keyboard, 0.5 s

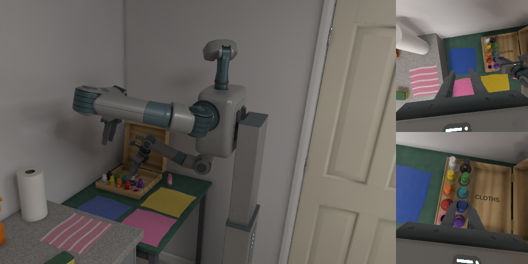R -344 964 1870, -40 90 16, 37 0 93, 30. L -419 642 1593, -24 97 10, 36 0 93, 42. Base. Camera 1073, 2 34 94, 100 -6 0

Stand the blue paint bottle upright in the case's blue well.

R> f2 x3
